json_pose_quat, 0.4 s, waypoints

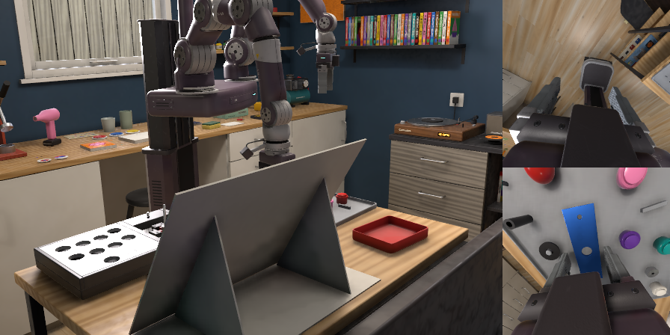R 369 -370 858, 0 0 -100, 84 -55 0, 65. L 380 190 1087, 0 0 -100, 0 -100 0, 94. Base. Camera 737 -1547 1263, -34 91 -25, 94 34 -3
{"right": {"position": [0.369, -0.370, 0.858], "rotation": [0.001, 0.880, 0.476, 0.000], "gripper": 0.065}, "left": {"position": [0.380, 0.190, 1.087], "rotation": [0.001, -1.000, 0.000, 0.001], "gripper": 0.094}, "base": [0.000, 0.000, 0.000]}

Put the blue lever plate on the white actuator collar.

{"right": {"position": [0.369, -0.373, 0.834], "rotation": [0.003, 0.876, 0.481, 0.002]}}
